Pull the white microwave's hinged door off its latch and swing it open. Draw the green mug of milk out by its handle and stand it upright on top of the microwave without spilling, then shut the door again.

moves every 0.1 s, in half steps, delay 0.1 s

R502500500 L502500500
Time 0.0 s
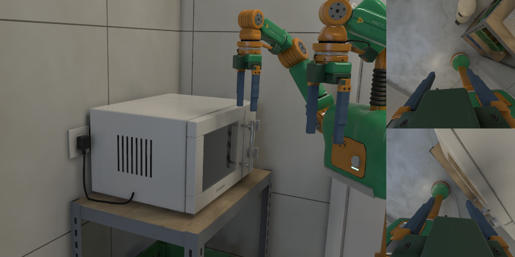C512 R538544538499600500470500595080e574507566 L565545452499600499470500595080e611507448

R502494500 L502494500
R504480501e499482498 L504480501e498482501
R504464501e498464500 L504464501e498464500
R504452501e499454498 L504452501e496454501
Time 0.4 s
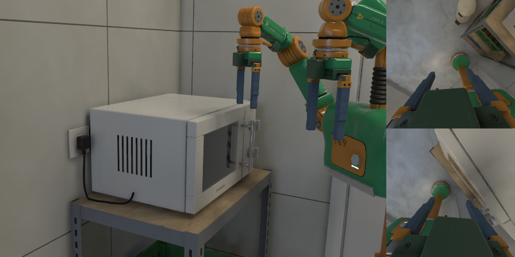C512 R538540538499600500470500595080e574504566 L565541451499600499470500595080e611504449

R504448501e496456493 L504448501e493456504
R502450500e498458493 L502452500e493458502
R502462500e498458501 L502462500e499458498
R502480500e500466508 L502478500e503466495
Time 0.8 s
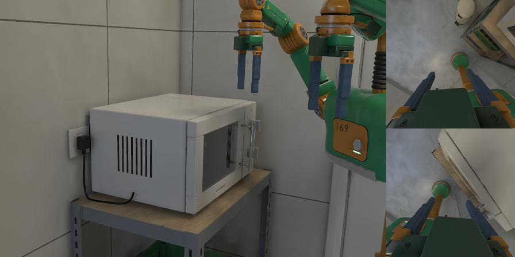C512 R538530538500600500470500595080e574494565 L565531452499600499470500595080e611494449

hold
hold
hold
hold
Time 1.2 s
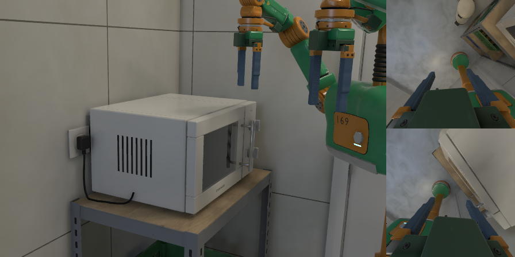C512 R538529538499600500470500595080e574492567 L565530452499600499470500595080e611492448

R503502503500502500460
R505520512505516503460e500504516
R507542522509532504460e498510534
R509564537515552508471e496516548
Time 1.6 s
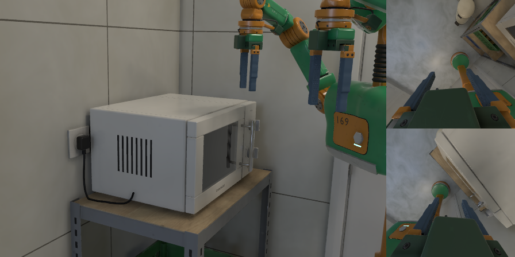C512 R538534540498600504481496598039e574493570 L565530451499600499470500595080e611492448

R513580549517566513500e495522552
R517586554520572518500e491528553
R521586557522574520500e484536548
R525584558521576524500e477540542
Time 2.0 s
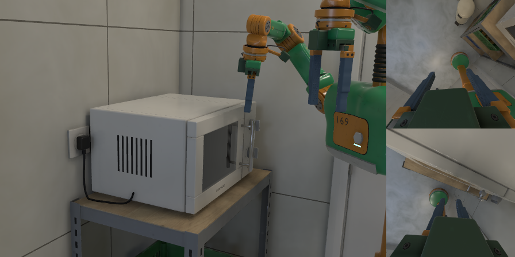C512 R541551551492598520531483593028e572499582 L565530452499600499470500595080e611492448

R527582556520576526500e473544534
R527576556522574526500e469546523
R527574558524574527500e471536507
R526574560524574527500
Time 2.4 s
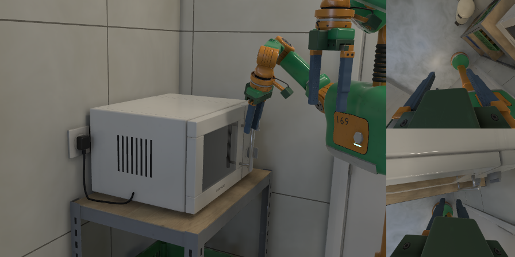C512 R545568563489591541577482561028e567508587 L565530452499600499470500595080e611492449

R525570564527570525500
R520560567525560523500e473532499
R515550570520546518500e482542516
R511536563514530512500e495542530
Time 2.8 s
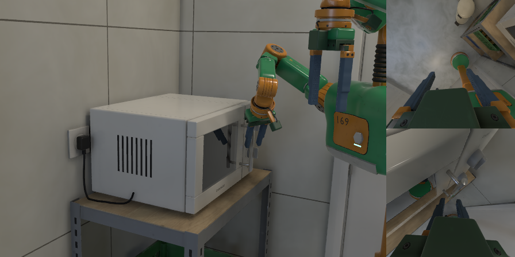C512 R548581577497581559597490520028e562514587 L565530451499600499470500595080e611492448

R505522553509518506500e505538530
R503508530505508503500e505524522
Re500508506
R502498499
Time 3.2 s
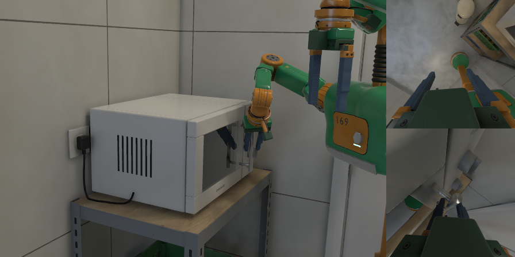C512 R549584584499578563599492511028e563519592 L565530452499600499470501595080e611492448

hold
R502498499500500500472
hold
hold
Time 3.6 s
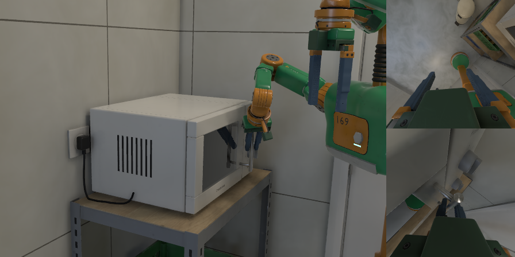C512 R548584584499578563599492511014e563519592 L564530451500600499470500595080e611492448

hold
hold
hold
R522498493501506496500
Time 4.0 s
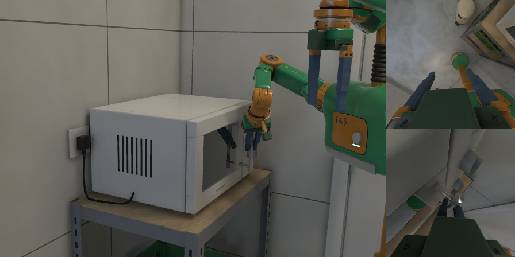C512 R548584584498578563599494512014e563519592 L564530452500600499470500595080e612492448

R535498482501512496500
R551498471501516496500
R561498462503520497500
R571498448503530497500
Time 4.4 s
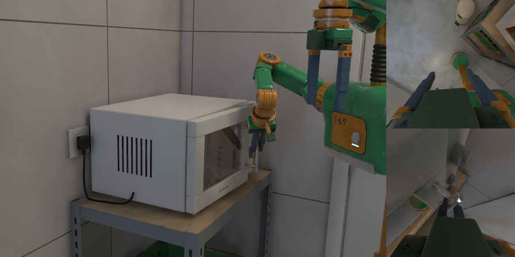C512 R555584578502577564600496501013e560517586 L565530451499600499470500595080e612492448

R581498432500538498500
R583496416500542498500e471480410
R584496404500544500500e479482404
R579496392498544500500e485492403
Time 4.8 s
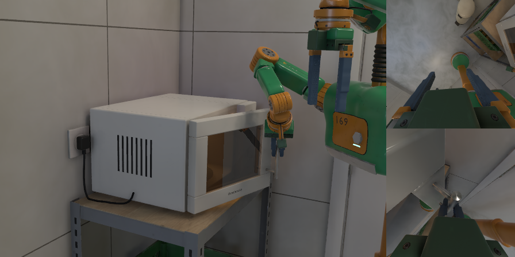C512 R570584562517576563597500474012e554513567 L564530452500600499470501595080e611492449

R571496384498542500500e492500409
R559496379496540499500e499506415
R550496376496540499500
R539498372494542499500
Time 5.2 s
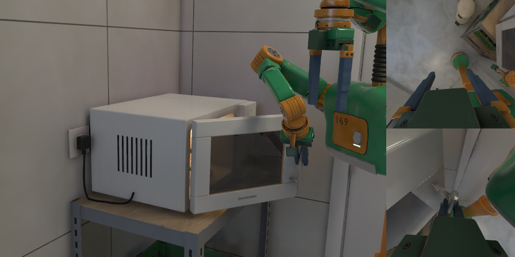C512 R582584538533576556585502448012e553514547 L565530452500600499470501595080e612492448

R529498369494544499500
R515498368494546499500
R505498367492548500500
R492500368489550501500
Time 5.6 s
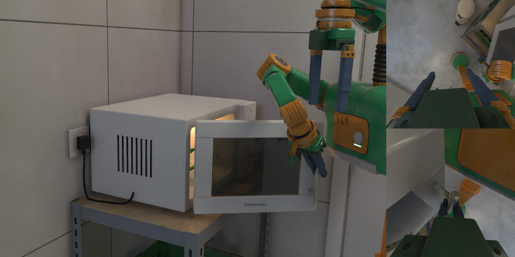C512 R586584511549576542564501423012e556520533 L565530451499600499470501595080e611492448

R481500369487552503500
R470502375484552506500
R461502383481550510500
R462502404483542512500
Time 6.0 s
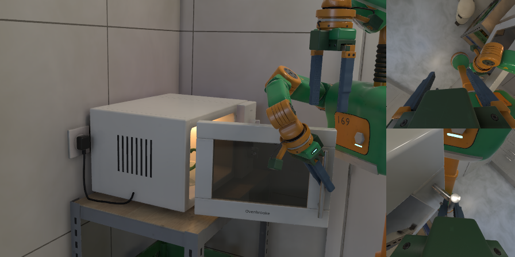C512 R581584485557580518533498406013e560527523 L565530451499600499470500595080e611492449

R468502430485530511500
R479502460488518507500
hold
hold
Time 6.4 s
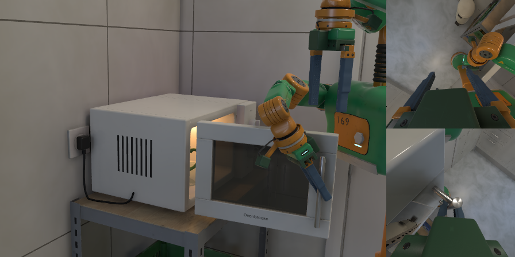C512 R577585475555583507519495402013e563530519 L565530451499600499470500595080e611492449

hold
R499500498494500500515
hold
hold
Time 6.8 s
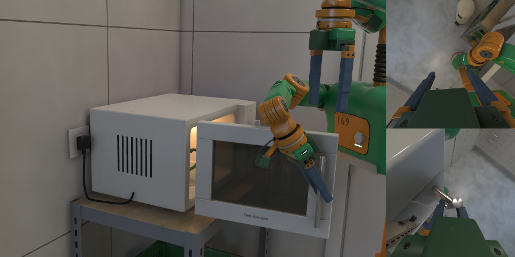C512 R577585475555583506519494402028e563530519 L565530451499600500470500595080e611492449

hold
hold
hold
R499498504498500501500
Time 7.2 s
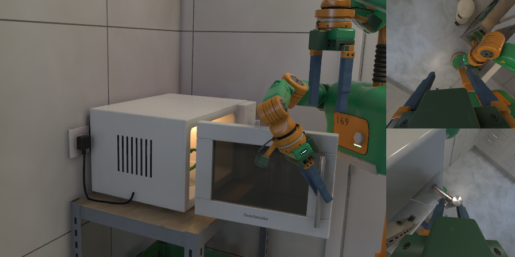C512 R577585475555584505519493402028e563530520 L565530451499600500470500595080e611492448

R481486501493500504500
R461470498487500509500
R442444502479490519500
R432422510472476528500
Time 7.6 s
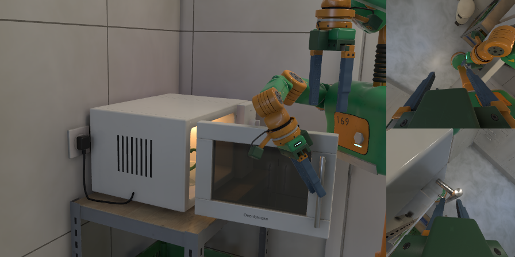C512 R569578474549587498523486404028e562526522 L565530451499600500470500595080e611492448

R430408524472458538500
R433402537476446547500
R439400546485438552500
R443404554493434552500
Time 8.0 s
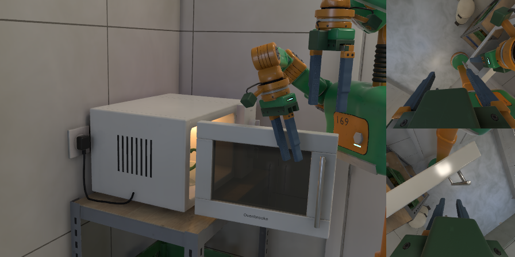C512 R554558480521598495559483421028e564511528 L565530451499600500470500595080e612492448

R450414568503430546500
R454430585512428542500
R460458603524428535500
R464486617536430530500
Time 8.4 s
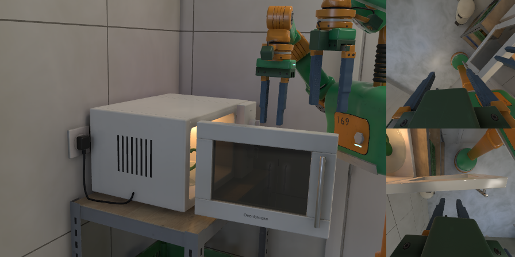C512 R545544495491599504591510460028e567500539 L565530451499600500470500595080e611492448

R467514622546432524500
R468534620551432519500
R467548613554434514500
R468556610557436510500e488506548
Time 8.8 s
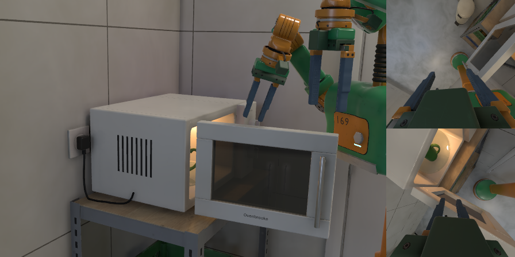C512 R537549519469591527595529513028e565498553 L565530451499600500470500595080e611492448

R469560606558438508500
R470560602558438506500
R471558598557438504500
R475554591555442504500
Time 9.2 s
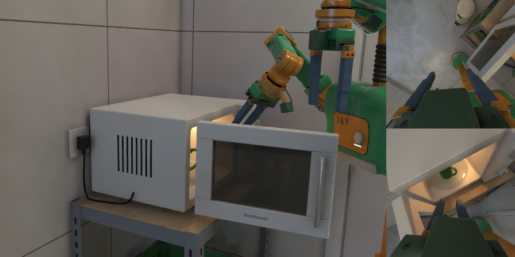C512 R529561540448574542576518562028e562501563 L565530451499600500470500595080e611492448

R481546574545452503500
R488536555535464501500
R495520530521478499500
hold
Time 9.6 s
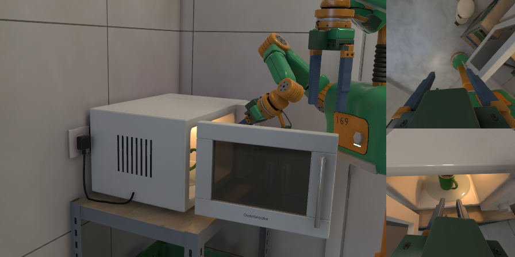C512 R525568552435562544556500583028e560504568 L565530452499600499470500595080e611492448

R504500501
hold
R501504504500502500472
R490520514500506498500
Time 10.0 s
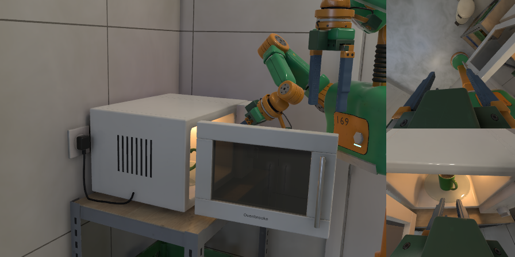C512 R525569552435562544556500583025e560505568 L565530451499600499470500595080e611492448

R479538528499510496500
R466560545499516496500e471550524
R459576558499518498500e465576539
R458586562498516500500e469594548
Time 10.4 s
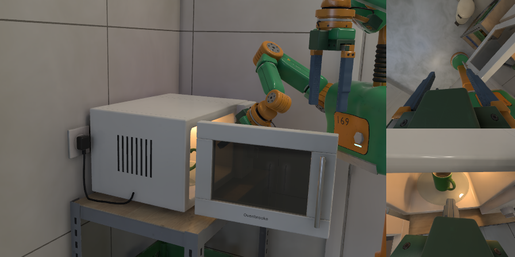C512 R520578558441564549563498578000e556510571 L565530451499600500470500595080e611492448

R462584561498512500500e482594547
R471574548498508500500e493576537
R480562532e498564526
R487554517500498502500e498554516
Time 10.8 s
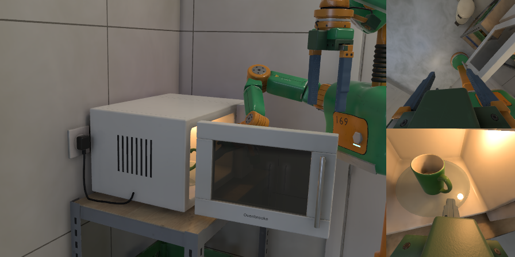C512 R511596570446565553569499572000e552531581 L565530452499600499470500595080e611492448

R492548506500494502500
R492530483500490502500
R489512462500484502500
R478508447500480502500
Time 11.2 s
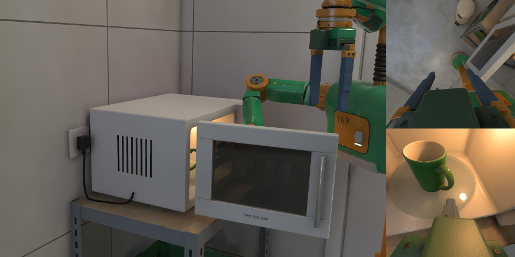C512 R509602567441563550565500576000e550536579 L566530452499600499470500595080e611492448

R470508441500476502500
R466508446499476504500
R470506457499478504500
R485494476501486502500
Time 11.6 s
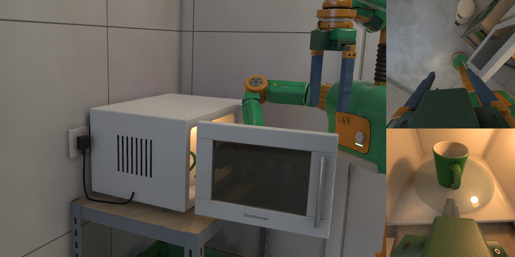C512 R502601556431560541552501586000e548536573 L565530451499600499470500595080e611492448

R501478490501492502500
R509464496501494502500
R513464497501494502500
R511476497
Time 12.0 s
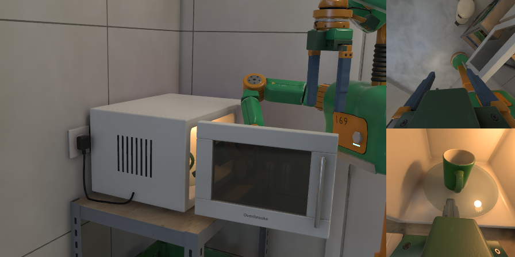C512 R502596554429559538547500588000e549533575 L565530452500600499470501595080e612492448

hold
hold
hold
R507486506501498502536
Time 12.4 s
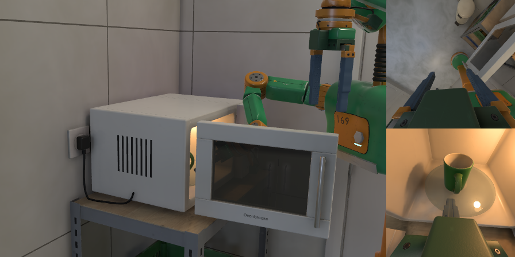C512 R503595554428559538547500588000e549533575 L565530451500600499470500595080e611492448

R514470510503496505500
R519462513502496507500
R518464511502498507500
R511476507503500505500
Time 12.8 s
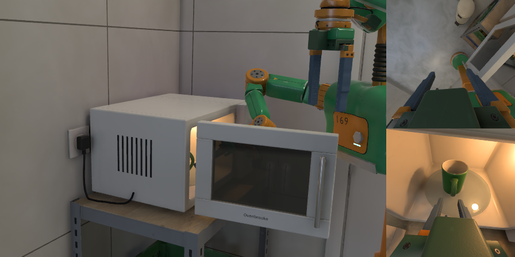C512 R505589556426556537544501590036e550531578 L565530452499600499470500595080e612492448

hold
hold
hold
R504500501
